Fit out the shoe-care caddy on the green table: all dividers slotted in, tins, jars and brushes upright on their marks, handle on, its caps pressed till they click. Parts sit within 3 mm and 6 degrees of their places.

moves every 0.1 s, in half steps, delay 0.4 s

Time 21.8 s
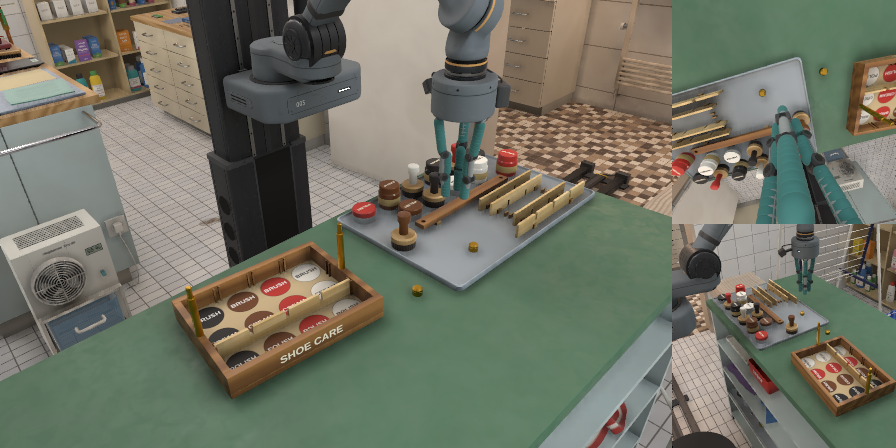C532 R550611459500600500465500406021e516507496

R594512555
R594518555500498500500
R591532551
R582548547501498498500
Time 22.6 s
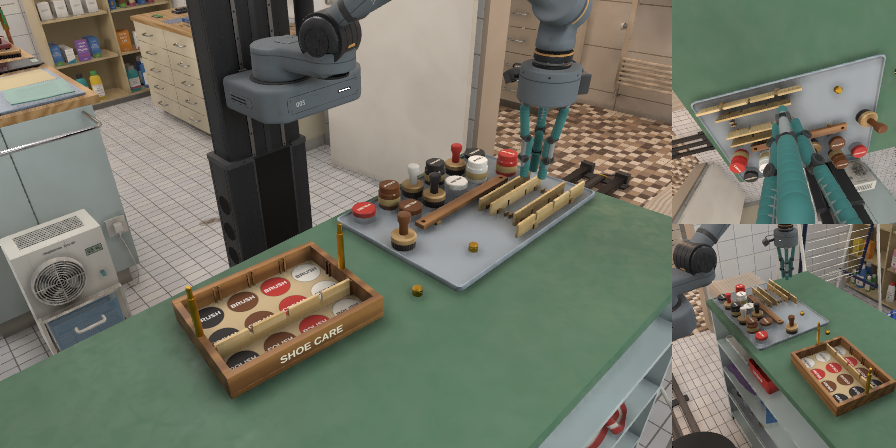C532 R591617483499600500467500405021e544520509

R499518497
hold
hold
hold
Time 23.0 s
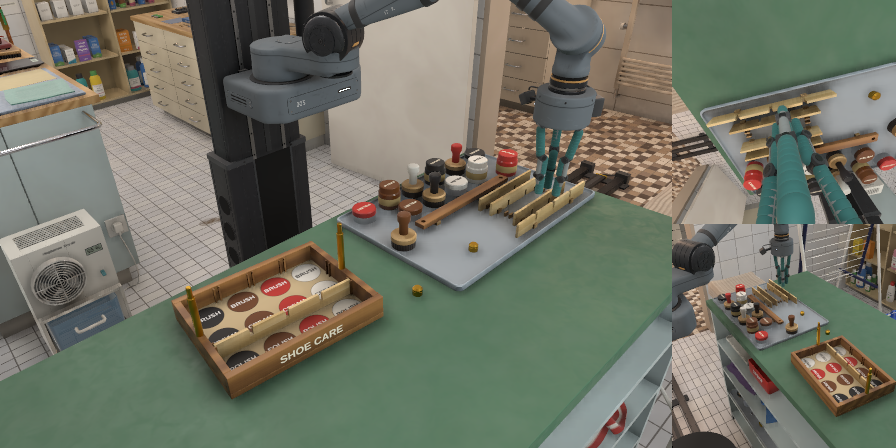C532 R600630489499600500468500405021e553530511

hold
R500512500
R500524500
R500530500
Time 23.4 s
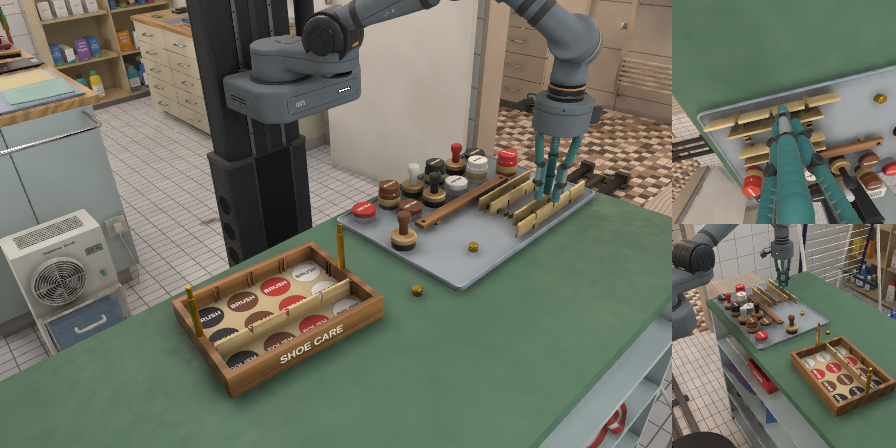C532 R600633488500600500468500405021e553531511

R500530500
R500522500500498500500
R500514500500498500487
R501506498
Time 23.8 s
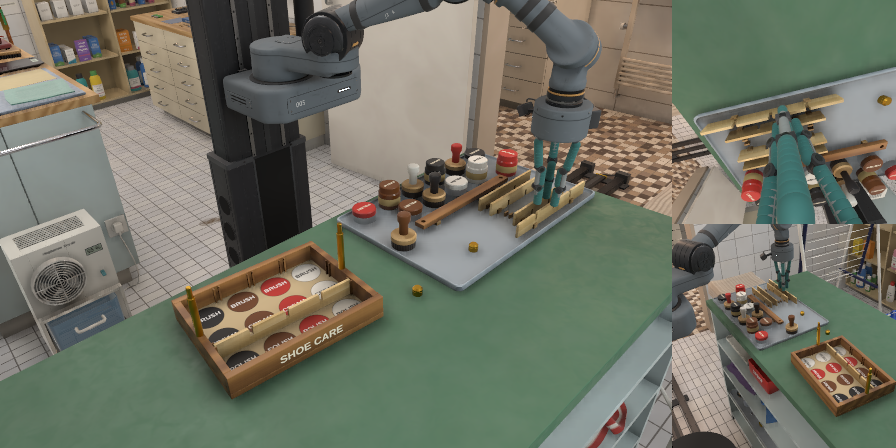C532 R600636488500600500468500405021e553533510

R501502498
R501500498
hold
hold
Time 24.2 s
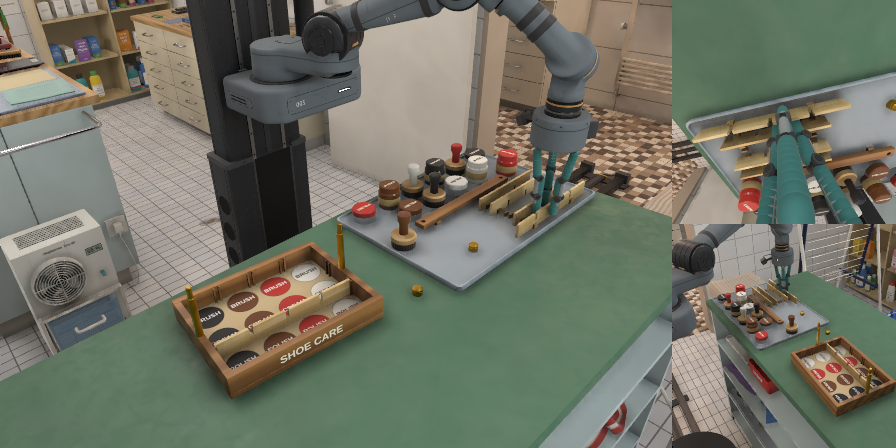C532 R600640489500600500469500405019e554536510

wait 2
R500480500
R498454499
R491426496
R478410491
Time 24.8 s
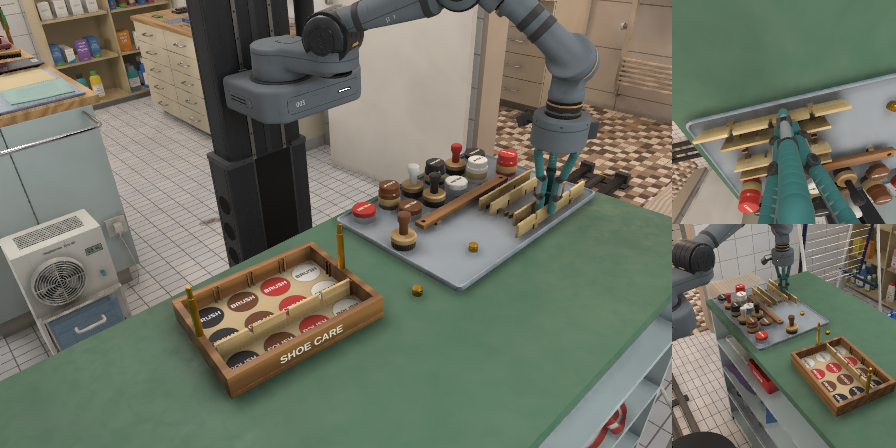C532 R600641488500600500469500405011e554536510

R454414480
R431430468500502500500
R415446461
R407460459501502503500
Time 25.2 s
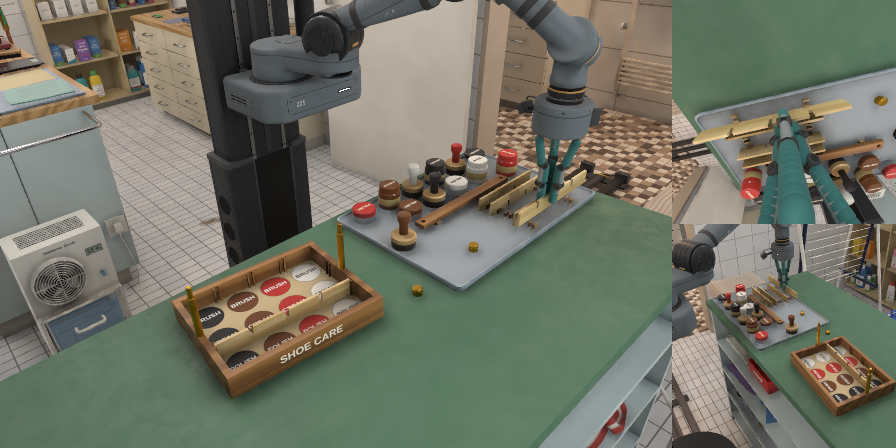C532 R599631488500600500469500405011e552530510

R405474458501502503500
R403482457501502503500
R399484455
R399486455502502501500
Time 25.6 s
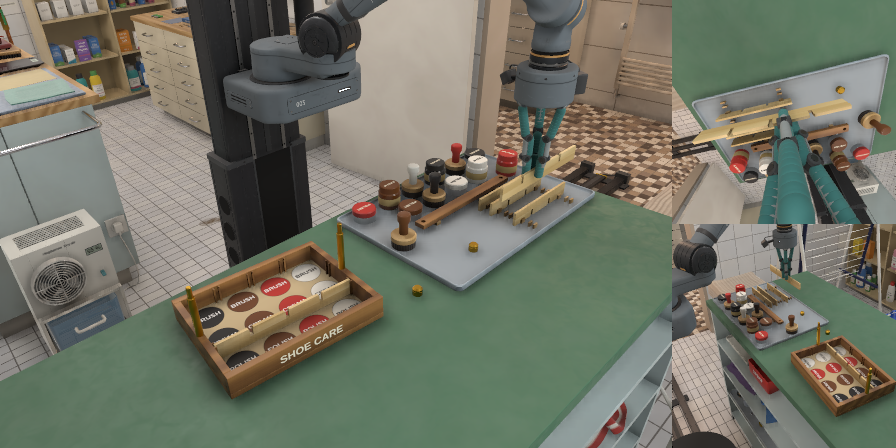C532 R583614480501600500468500405010e535513507

R402488454
R401488456499502502500
R403486457499504502500
R403486457
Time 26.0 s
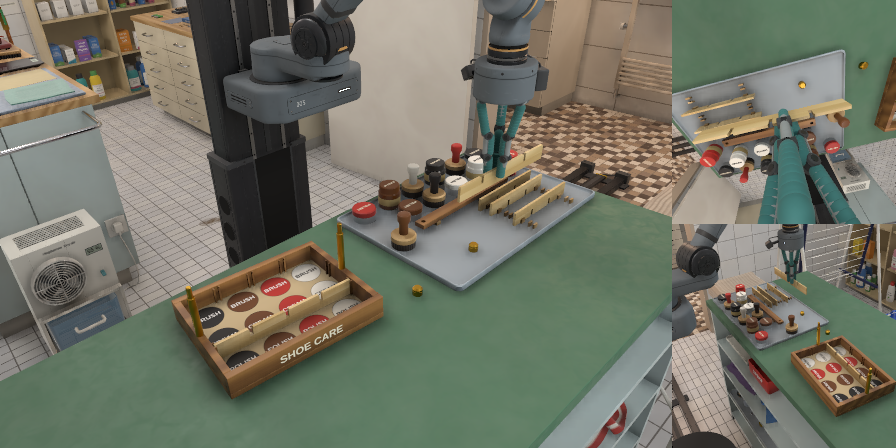C532 R562610471501600500467500406010e520505503

R402488454
R402488454501502503500
R401486456501504503500
R403486457
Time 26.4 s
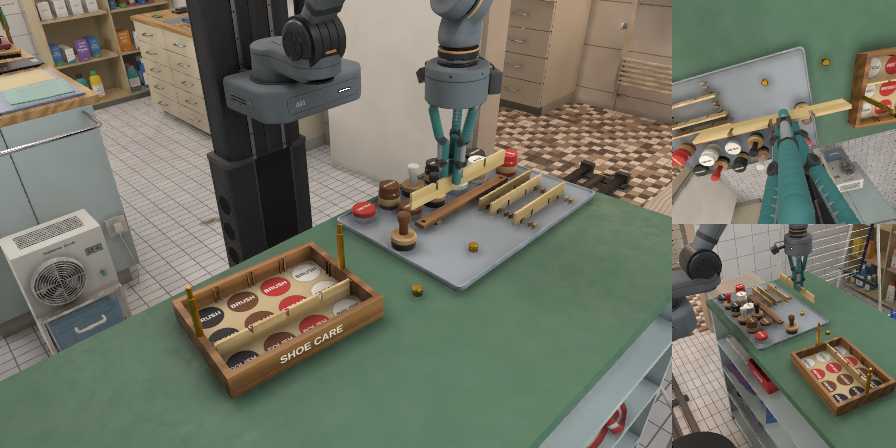C532 R540607461501600500465500406010e506501499

R404488455500502500500
R402488454500502500500
R402488454
R401488456499502502500
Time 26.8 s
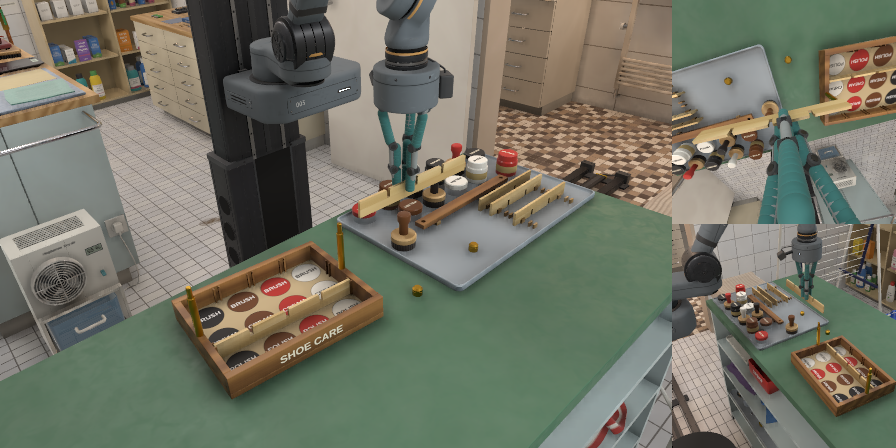C532 R519604451500600500463500407010e493499495

R403488457
R403490457500502500500
R402498454500504500500
R402508454
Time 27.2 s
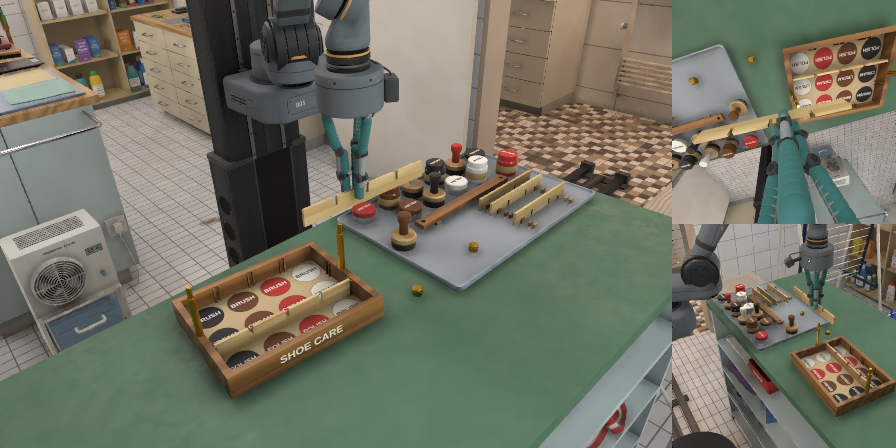C532 R500602442500600500462500407010e483499491

R407526457
R416544461499502502500
R442570474
R469590485
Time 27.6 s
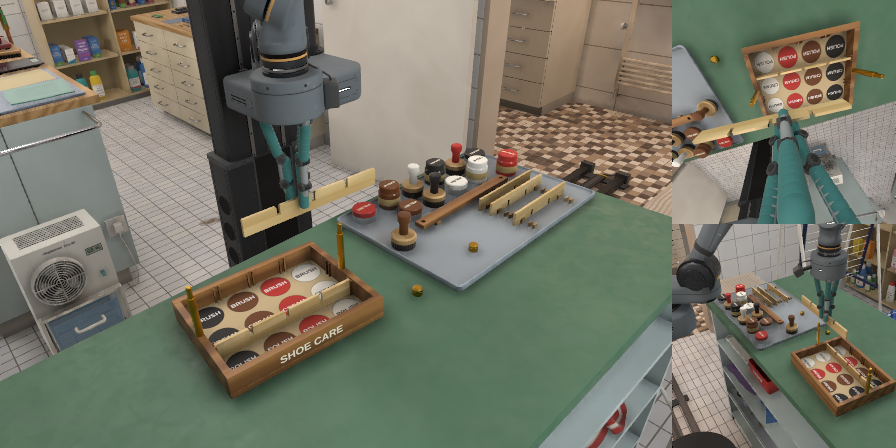C532 R478600432500600500461500408010e471501485

R491592496
R500580500
R502558501
R502536501498500499500
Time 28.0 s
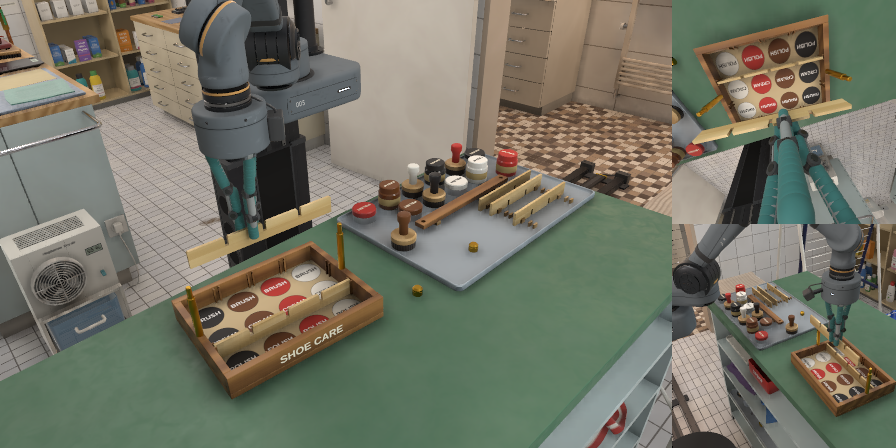C532 R460610424500600501460501409010e461508476

R502518501
R502504501
hold
hold
